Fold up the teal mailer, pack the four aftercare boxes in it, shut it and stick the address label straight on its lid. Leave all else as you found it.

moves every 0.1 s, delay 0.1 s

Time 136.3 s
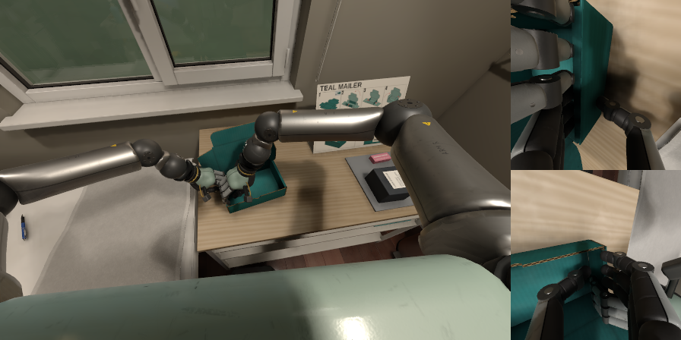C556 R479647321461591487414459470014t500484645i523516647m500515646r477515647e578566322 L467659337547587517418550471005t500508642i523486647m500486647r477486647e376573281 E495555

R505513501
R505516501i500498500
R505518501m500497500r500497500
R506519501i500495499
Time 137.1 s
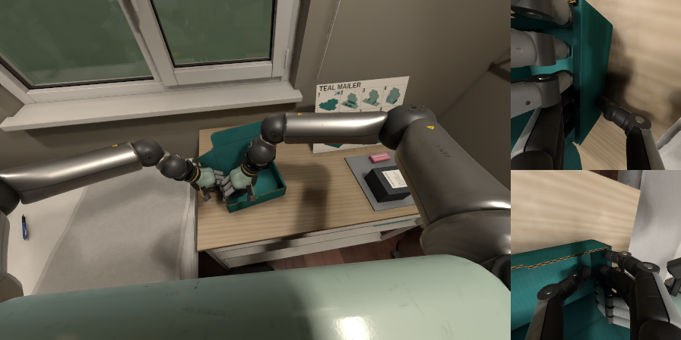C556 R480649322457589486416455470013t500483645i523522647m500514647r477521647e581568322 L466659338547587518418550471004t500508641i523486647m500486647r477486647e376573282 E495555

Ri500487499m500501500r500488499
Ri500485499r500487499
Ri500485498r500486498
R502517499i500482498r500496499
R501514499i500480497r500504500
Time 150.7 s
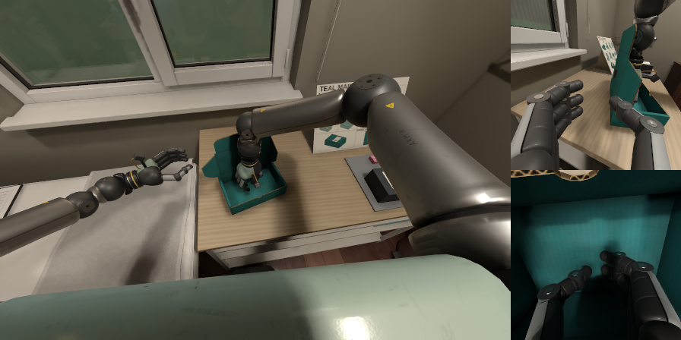C556 R494664344497600499409497459013t500485644i523515647m500515647r477515646e557555326 L437628346584508553553503415039t500530645i523472647m500473646r477473647e360576244 E495555

hold
Rt500498502
Rt500497502
L501498500
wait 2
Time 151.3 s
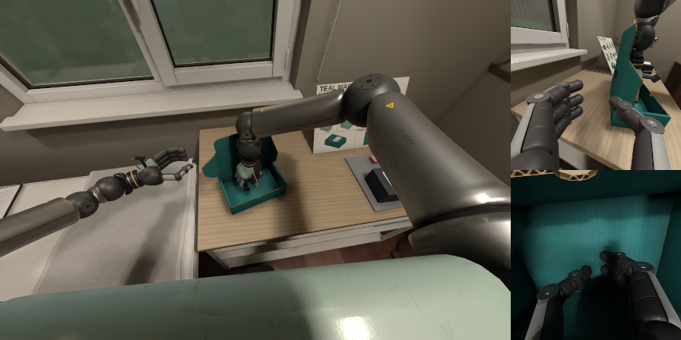C556 R494664344498600499409497459013t500484644i523515646m500515646r477515646e557555326 L437628346584508553553503415039t500530645i523472647m500473646r477473647e360576244 E495555

hold
Rt500496503 L516499504502500501500
L530499507503499502500e505508514
L536499500503499501500
Rt500496503 L534499491502500501500
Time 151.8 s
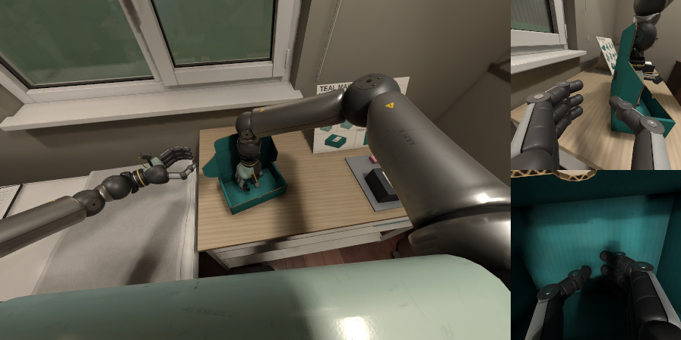C556 R494663344498600499409497459013t500484644i523515647m500515646r477515646e557554327 L443628348584508554553505416039t500530645i523472647m500473646r477473647e361578247 E495555

Rt500495503 L532501482501500501500
L531502479
L534502488
Rt500495502 L537501501
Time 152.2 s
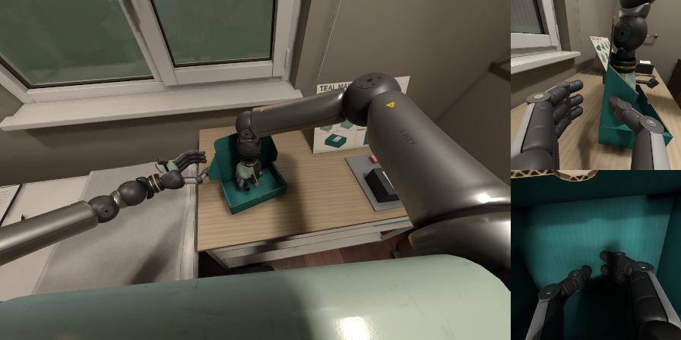C556 R494663344498600499409497459013t500484645i523515647m500515646r477515646e557554326 L457628342583508555554508416035t500526644i523472647m500473646r477473647e362580247 E495555

Rt500495502 L535500508t500506502
Rt500495502 L528499510t500506502
L515499507t500505501
hold
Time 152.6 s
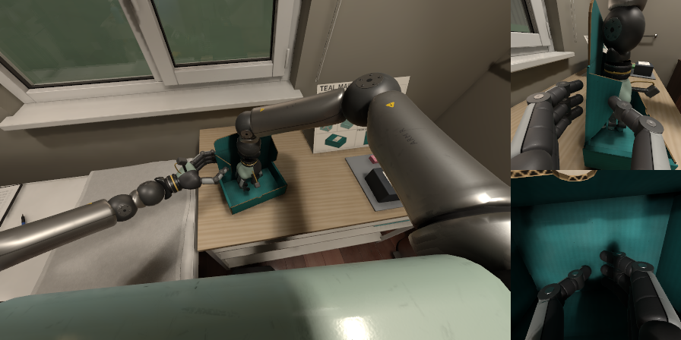C556 R494663344498600499409497459013t500484645i523515647m500515646r477515646e557554326 L470628344584508554554507416038t500528645i523472647m500473646r477473647e366586253 E495555

Rt500494503
hold
hold
L490500495t500500501e495492495
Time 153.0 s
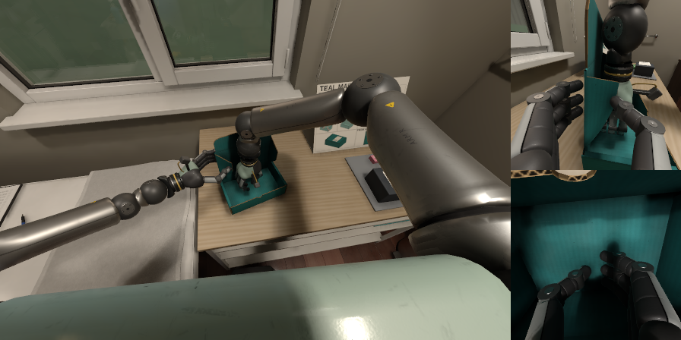C556 R494663344498600499409497459014t500484645i523515647m500515646r477515646e557554327 L471628345584508554554508416040t500531645i523472647m500473646r477473647e366587253 E495555

Rt500494502 L478500488e490486487
L472500484t500498500e488484482
L472500482
L472499483t500497499
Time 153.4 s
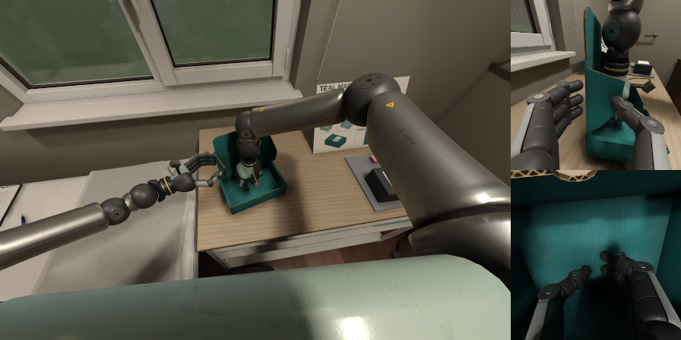C556 R494663344498600499409497459014t500484645i523515647m500515646r477515646e557554326 L463628340584508554554508416041t500532646i523472647m500473646r477473647e362582248 E495555

L473500483
L474500484
L477500486
L486500492
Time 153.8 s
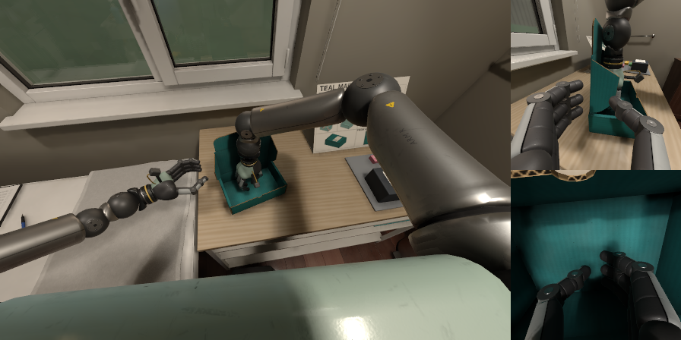C556 R494663344498600499409497459014t500483645i523515647m500515646r477515646e557554327 L451628333584508554554508416038t500529645i523472647m500473646r477473647e359575240 E495555

L496499498
hold
L501500500
hold
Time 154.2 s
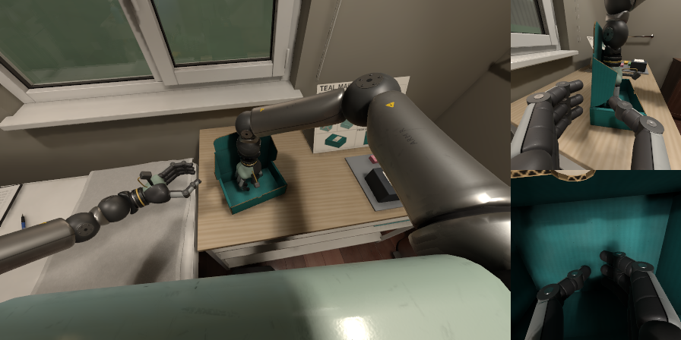C556 R494663344498600499409497459014t500483645i523515647m500515646r477515646e557554327 L447628331584508554554508416038t500529645i523472647m500473646r477473647e358572238 E495555

hold
Rt500494503
L501501499
hold
L501500500
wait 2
R505494492500500499500
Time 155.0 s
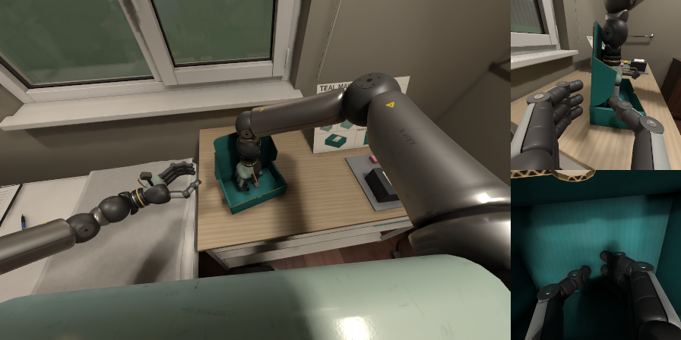C556 R494663344498600499409497459014t500483645i523515647m500515646r477515646e557554327 L447628331584508554554508416038t500529645i523472647m500473646r477473647e358573238 E495555

R508481484501500498500
R509469480t500499500
R512462478t500504498e518473499
R519458480e522471497
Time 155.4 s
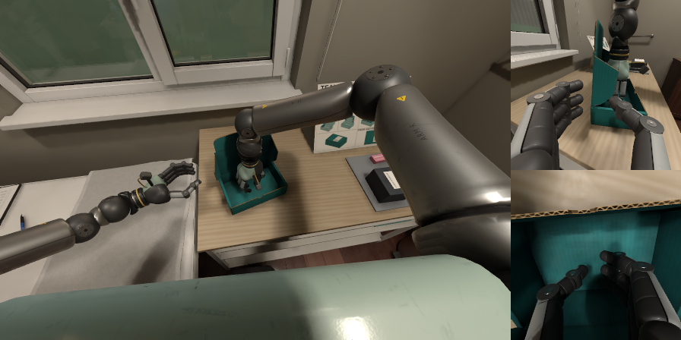C556 R496656338500600500409500459019t500479647i523515647m500515646r477515646e561550325 L447628330584508554554507416038t500529645i523472647m500473646r477473647e358572237 E495555

R526458487
R539468499t500502499
R550483510
R555493517
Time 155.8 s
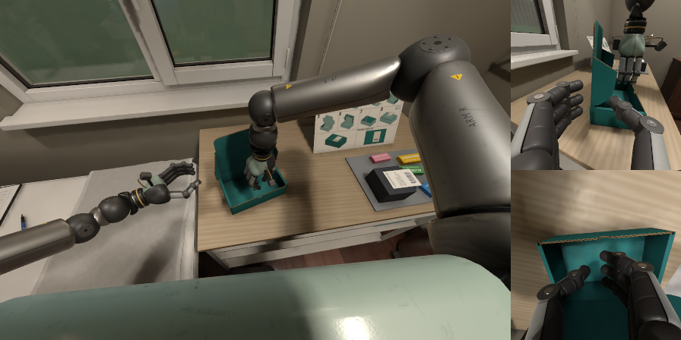C556 R508640334499600500409500459015t500482645i523515647m500515646r477515646e575538324 L447628330584508554554508416038t500529645i523472647m500473646r477473647e358572237 E495555

R556497520e541495486
R553499519
R549499517
R542500514
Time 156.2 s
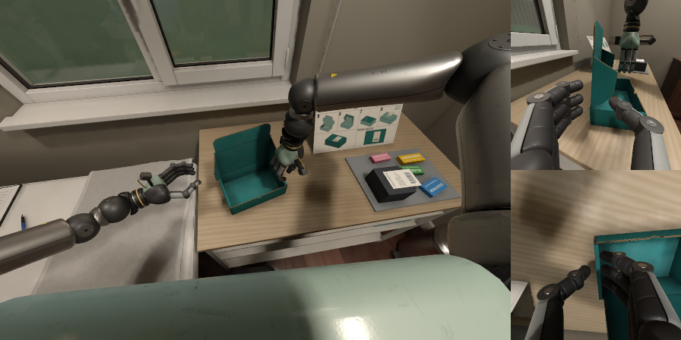C556 R530638341499600500409499459015t500483645i523515647m500515646r477515646e594536317 L447629330584508554554508416038t500529645i523472647m500473646r477473647e358572237 E495555

R533499511
R519499506
hold
hold
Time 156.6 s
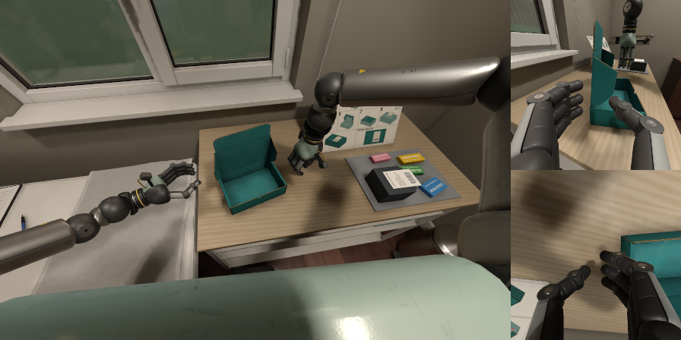C556 R544638347499600500409499459015t500483645i523515647m500515646r477515646e603537312 L447629330584508554554508416038t500529645i523472647m500473646r477473647e357572237 E495555

hold
hold
hold
R501495499e496493502 L501495499e500496502
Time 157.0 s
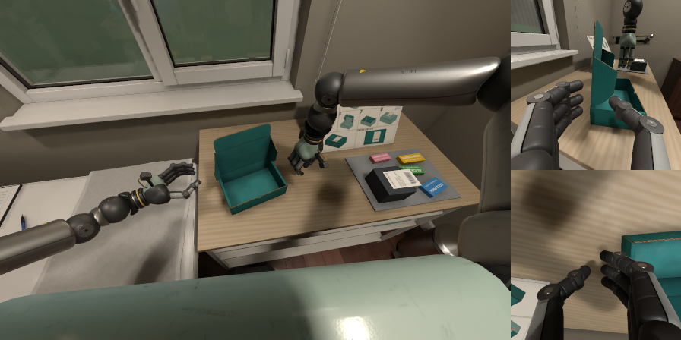C556 R544638347499600500409499459015t500483645i523515647m500515646r477515646e603537313 L447629330584508554554508416038t500529645i523472647m500473646r477473647e358572237 E495555

R501488500e496486502 L501488499e500489502
R500480499e497481501 L500480499e500482501
R501475498e499479501 L500475499e500479500
R501474499e499477501 L501473499e500477500
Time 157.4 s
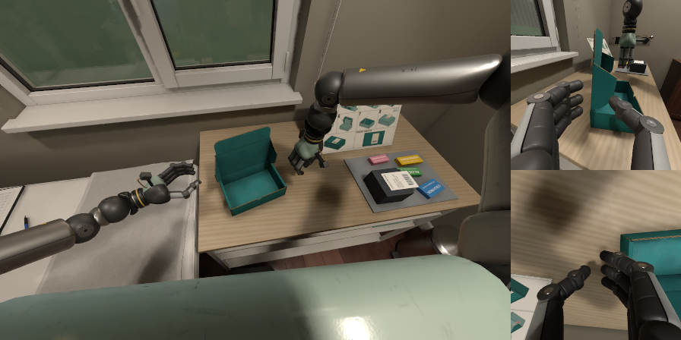C556 R544637347499600500409499459015t500483645i523515647m500515646r477515646e603536312 L447628330584508554554508416038t500529645i523472647m500473646r477473647e358572237 E495555

R501475500e498477501 L501474498e500477501
R501478500e498480501 L501478499e500480501
R501480499e498481501 L501480500e501482501
R501480498e498480502 L501480499e501481502
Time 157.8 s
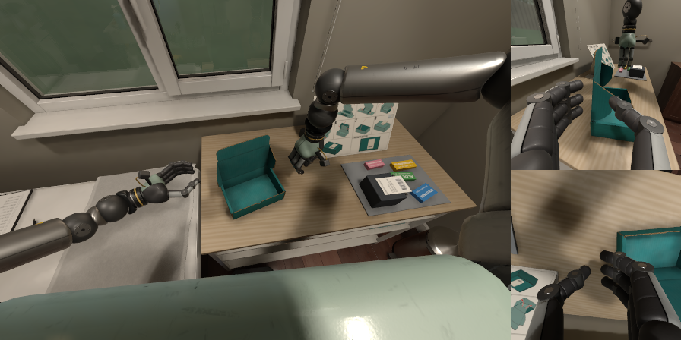C556 R544636347499600500409499459015t500483645i523515647m500515646r477515646e603535312 L447627330584508554554508416038t500529645i523472647m500473646r477473647e357571237 E495555

R501479499e498480502 L501479499e501480502
R500482499e497481502 L501482499e501482503
R501490499e497488502 L501490499e501489503
R501497499e497497502
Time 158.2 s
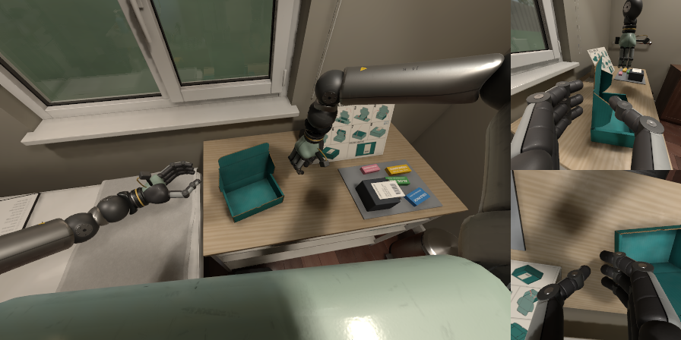C556 R544637347499600500409499459015t500483645i523515647m500515646r477515646e603536313 L447628330584508554554508416038t500529645i523472647m500473646r477473647e357572237 E495555

hold
L500498499
hold
hold
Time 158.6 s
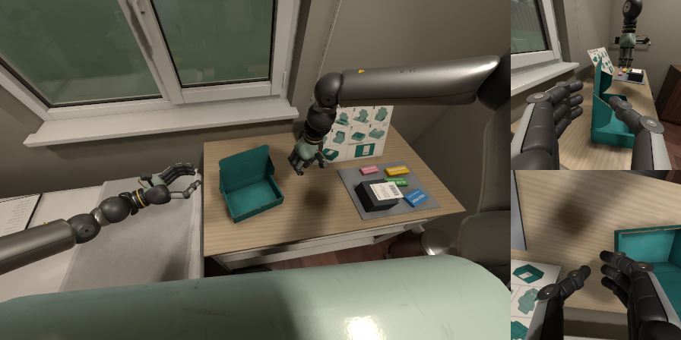C556 R544638347499600500409499459015t500483645i523515647m500515646r477515646e603536312 L447629330584508554554508416038t500529645i523472647m500473646r477473647e358572237 E495555

L501499499 B500497503
B498486513
B497472526
B496459538
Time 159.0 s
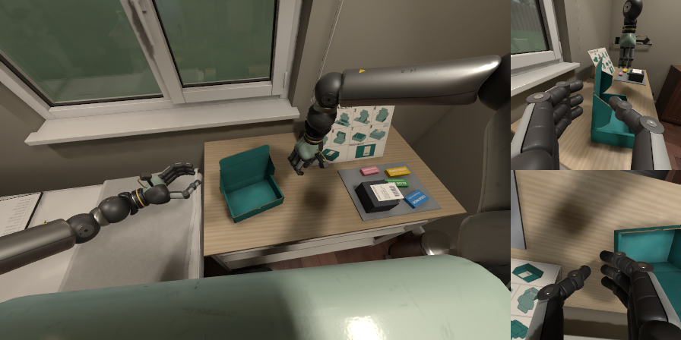C556 R545638347500600500409500459015t500483645i523515647m500515646r477515646e604536312 L447629330584507554554507416038t500529645i523472647m500473646r477473647e359572237 E495555

B496448547
R504500499500500500500 B495441552
B495441553
B496445551
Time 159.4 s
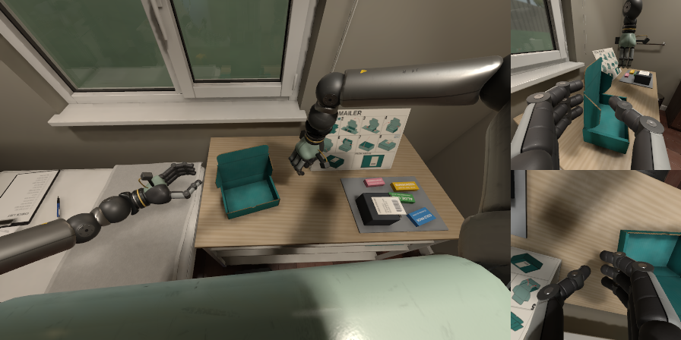C556 R545638347500600500409500459015t500483645i523515647m500515646r477515646e604536313 L448629330584508554554508416038t500529645i523472647m500473646r477473647e358572238 E495555

B497451546
B497461537
B498475524
B499489510
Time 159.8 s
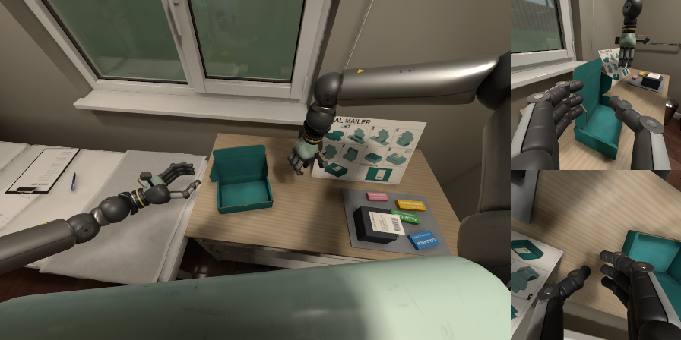C556 R544638347500600500409499459015t500483645i523515647m500515646r477515646e601536313 L446629330584508554554508416038t500529645i523472647m500473646r477473647e357572238 E495555

hold
hold
hold
hold
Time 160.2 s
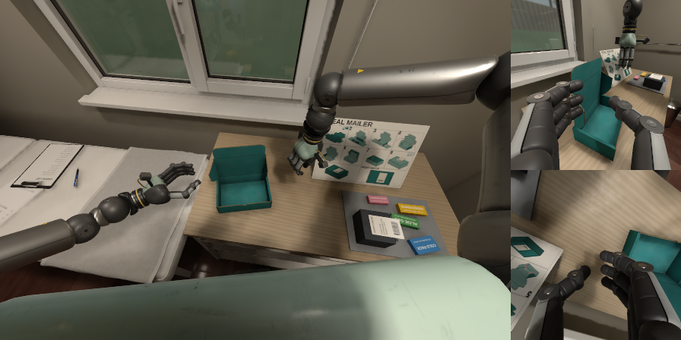C556 R544638347500600500409500459015t500483645i523515647m500515646r477515646e602536313 L447629330584508554554508416038t500529645i523472647m500473646r477473647e358572237 E495555

hold
B500500500 E498499
E483498
E456494
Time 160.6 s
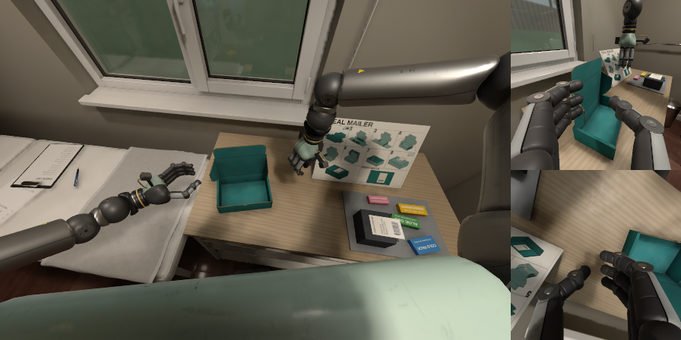C556 R544638347500600500409500459015t500483645i523515647m500515646r477515646e602536313 L447629330584508554554508416038t500529645i523472647m500473646r477473647e357572237 E495555

E428491
E412489
E419490
E446494
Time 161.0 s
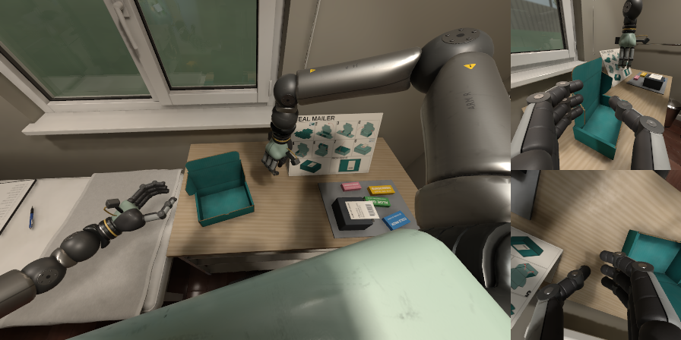C554 R514639354500600500421500438015t500483645i523515647m500515646r477515646e579537335 L424629314568508573573508432038t500529645i523472647m500473646r477473647e360573202 E481553

hold
hold
hold
hold
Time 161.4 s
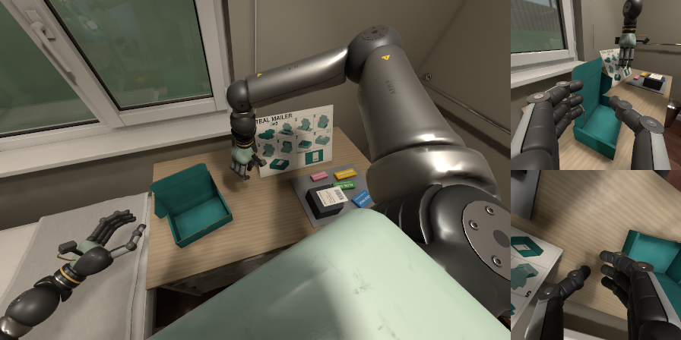C553 R491639354500600500434500425015t500483645i523515647m500515646r477515646e558537347 L410630298553508584584508446038t500529645i523472647m500473646r477473647e367573176 E470552

hold
hold
R518502499500501500500t500499500i500502500m500502500r500502500
R537505498500502500500t500495500i500505500m500505500r500506500
R552508498500503500500t500492500i500509500m500509500r500509500
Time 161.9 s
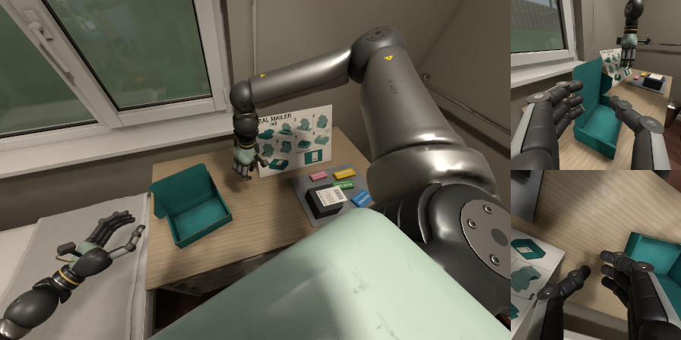C553 R496640353500600500434500425016t500483645i523516647m500516647r477515646e561537347 L410630298553508584584507446038t500529645i523472647m500473646r477473647e368573176 E470552

R559509498500503500500t500489500i500511500m500511500r500511500
R562510497500503500500t500488500i500512500m500512500r500512500e554508483
R562509497500503500500t500487500i500512500m500512500r500512500e554508478
R562509497500503500500t500487500i500512500m500512500r500512500e553511473
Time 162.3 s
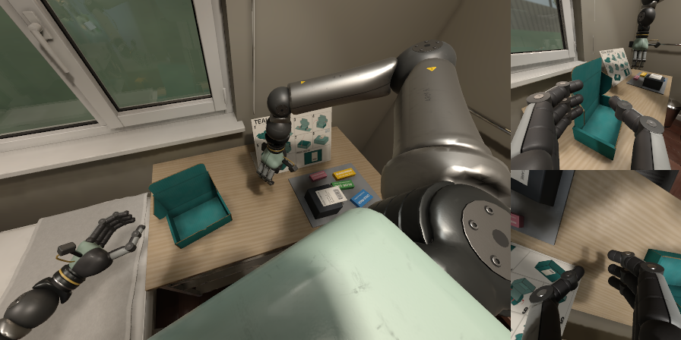C553 R520644353500600500430500428039t500471645i523528647m500528647r477528646e583541342 L409630298553508584584508446038t500529645i523472647m500473646r477473647e367574176 E470552

R563510497500504500500t500487500i500512500m500511500r500512500
R562510498500504500500t500487500i500512500m500512500r500512500
R562510497500503499500t500488500i500512500m500512500r500512500
R561510497500503499500t500488500i500511500m500512500r500512500
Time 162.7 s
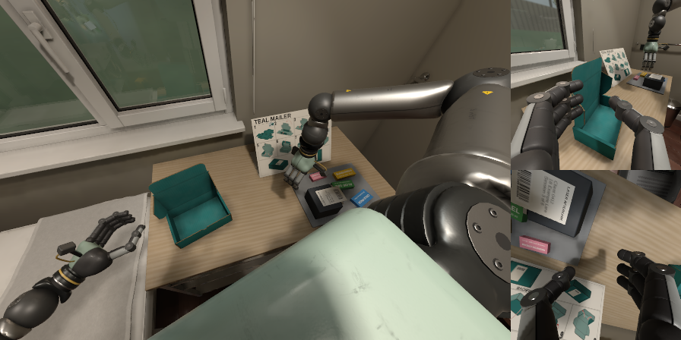C553 R547649352499600500427499432067t500457645i523542647m500542647r477542647e607547327 L409630298553508584584508446038t500529645i523472647m500473646r477473647e367573176 E470552

R561510497500504500500t500487500i500511500m500512500r500512500
R563510496500504500500t500487500i500511500m500512500r500511500
R562509496500503499500t500487500i500512500m500511500r500511500e526510459
R562509497500503499500t500487500i500512500m500511500r500511500e520502464
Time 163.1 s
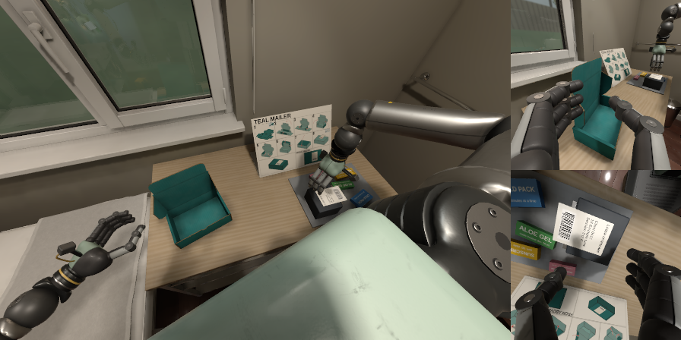C553 R574653351499600499423499436096t500443646i523556647m500557647r477556647e623556308 L409630298553508584584508446038t500529645i523472647m500473646r477473647e367573176 E470552

R562509497500504499500t500489500i500512500m500511500r500511500e516501466
R561509497501504499500t500492499i500508499r500508499e513504468
R561509497501503500500t500493499e510502473
R560509497500503500500t500496500r500502500e507500479
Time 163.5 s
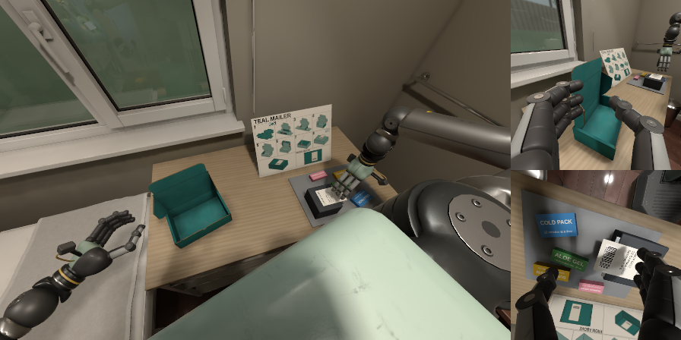C553 R600657350499600500420499440120t500431645i523569647m500569647r477568647e631557292 L409630298553508584584508446038t500529645i523472647m500473646r477473647e367573176 E470552

R556509497500503499500t500498500e504501486
R548507498500503499500e502501491
R535505499501502500500e501500496
R520503498
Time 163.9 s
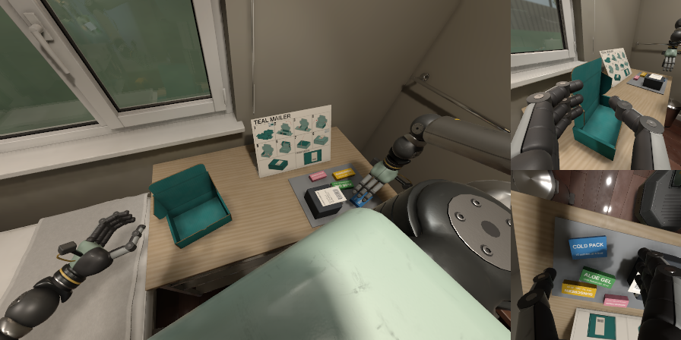C553 R623662350499600499418499443123t500429645i523570646m500569647r477570647e633559285 L409631298553508584584508446038t500529645i523472647m500473646r477473647e367574176 E470552

R506500498500501499500
hold
hold
hold
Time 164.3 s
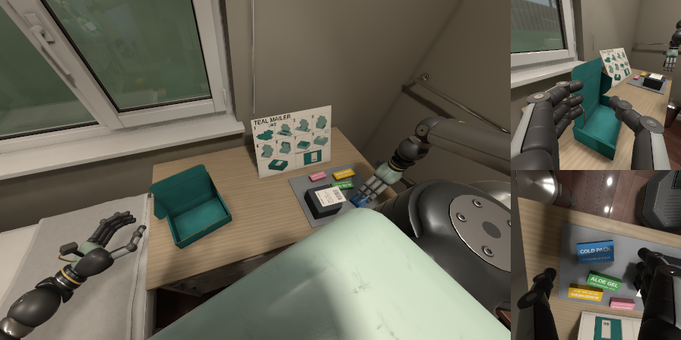C553 R626663350500600499417499444123t500429645i523570646m500569647r477570647e633559285 L409631298553508584584508446038t500529645i523472647m500473646r477473647e367574177 E470552

R500499499
hold
R499499499
hold
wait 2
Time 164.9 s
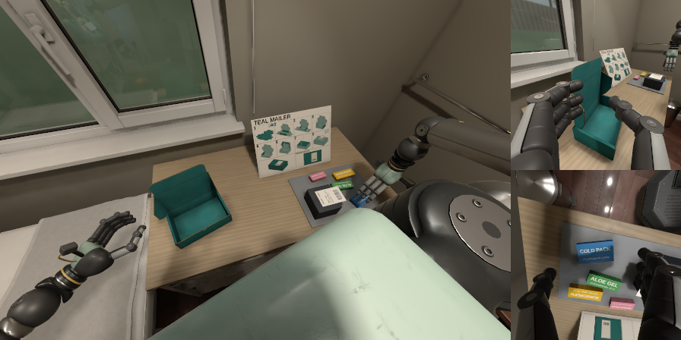C553 R626663350500600499417500444123t500429645i523570646m500569647r477570647e633559285 L409631298553508584584508446038t500529645i523472647m500473646r477473647e367574177 E470552

R498516501501499500500
R497534504501498500500
R497544506e489495533
R498544505501499500500e486493538
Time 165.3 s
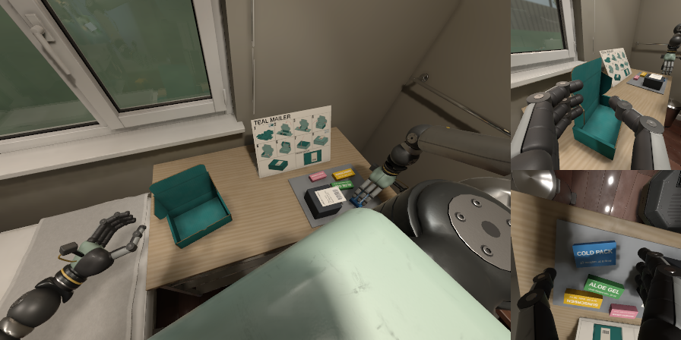C553 R625673351500600500418500443123t500429645i523570646m500569647r477570647e631559289 L409631298553508584584508446038t500529645i523472647m500473646r477473647e367574177 E470552

R499537501e486496533
R500526499
R500513498
hold
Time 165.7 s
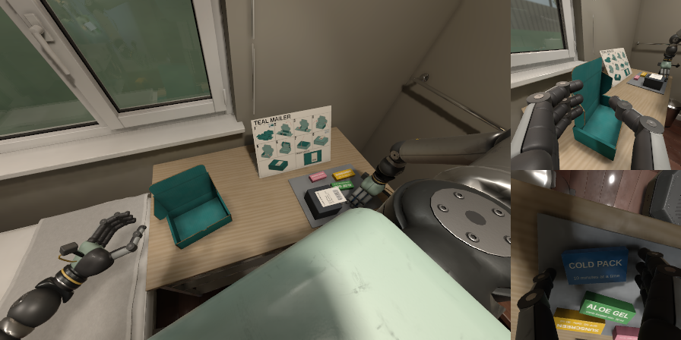C553 R625688352500600500418500442123t500429645i523570646m500569647r477570647e626557303 L409631298553508584584508446038t500529645i523472647m500473646r477473647e367574176 E470552

hold
R499499499
Rt500502500i500498500m500499500r500498500
Rt500506500i500494500m500496500r500495500
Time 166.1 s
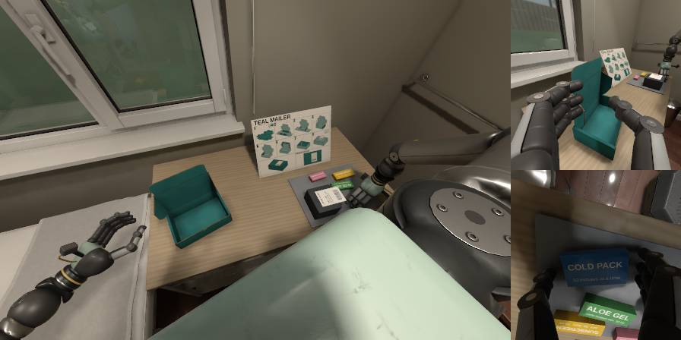C553 R624689352500600501418500443123t500429645i523570646m500569647r477570647e625557304 L409631298553508584584508446038t500529645i523472647m500473646r477473647e367574177 E470552

Rt500509500i500491500m500492500r500492500
Rt500510500i500490500m500490500r500490500
Rt500509500i500490500m500490500r500490500
Rt500507500i500489500m500490500r500489500
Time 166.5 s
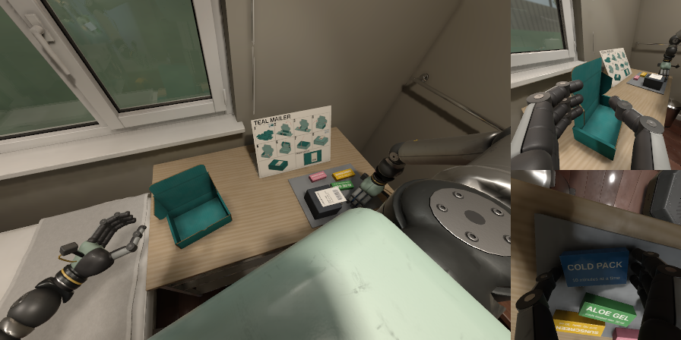C553 R625689352500600500418500442104t500438645i523559647m500560647r477560647e625557304 L409631298553508584584508446038t500529645i523472647m500473646r477473647e367574177 E470552

Rt500506500i500489500m500490500r500489500
Rt500506499i500495500m500490499r500490500
Rt500494499i500501500m500497499r500501500
Rt500500501i500499500m500502500r500501500
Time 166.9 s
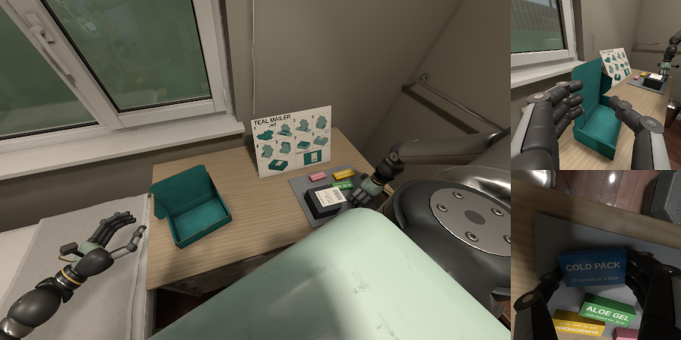C553 R625689352500600500418500443091t500441645i523551646m500550647r477550647e625557304 L409631298553508584584508446038t500529645i523472647m500473646r477473647e367574177 E470552

Rt500505501i500497500m500501500r500499500
Rt500513501i500491500m500494500r500492500
hold
Rt500511500i500491500m500493500r500492500
hold
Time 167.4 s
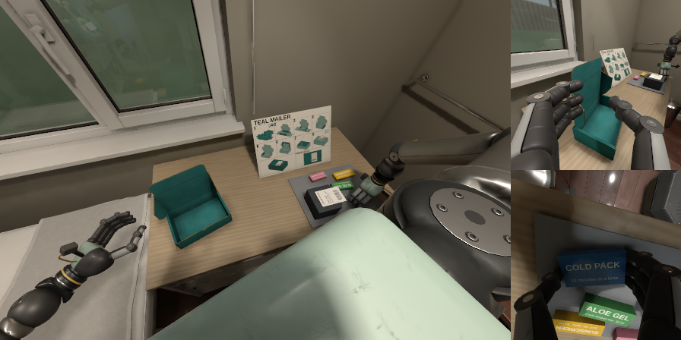C553 R624689352500600500418500443090t500442645i523549646m500550646r477550647e625557304 L409631298553508584584508446038t500529645i523472647m500473646r477473647e367574177 E470552

hold
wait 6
R500494499
R499472499e510493482
R498449498e516489468 Le499499501
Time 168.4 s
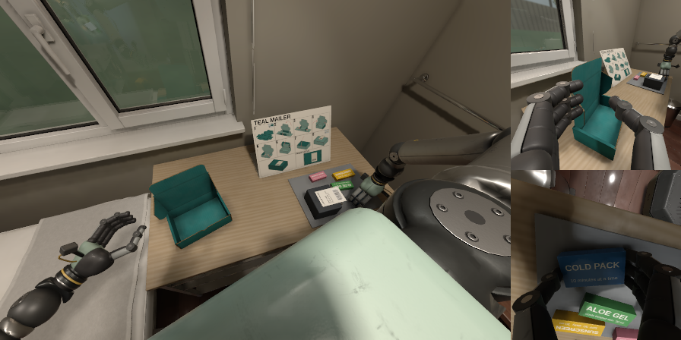C553 R624688352500600500418500442090t500442645i523549646m500549646r477549647e625557303 L409631298553508584584508446038t500529645i523472647m500473646r477473647e367574176 E470552

R488442497e515490467
R474446496e511494476
R455466496e503498493
R442486495499501500500e497503509
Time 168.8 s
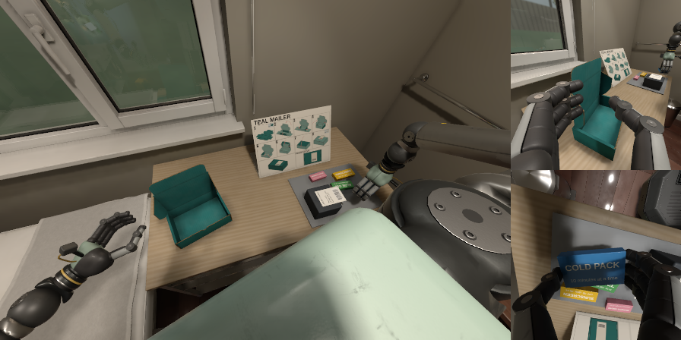C553 R617664352500600501418501443090t500442645i523549646m500549646r477549647e631553290 L409631298553508584584508446038t500529645i523472647m500473646r477473647e367574177 E470552

R436497495
R436500494
R436500493500501500500
R436499493
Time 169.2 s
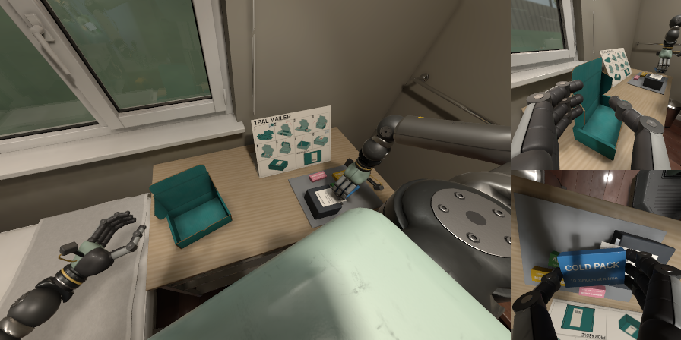C553 R593663349500600500418500443090t500442645i523549646m500549646r477549647e629554296 L409631298553508584584508446038t500529645i523472647m500473646r477473647e367574177 E470552

R436499493
R436499494500501501500
R437499494
R436499493
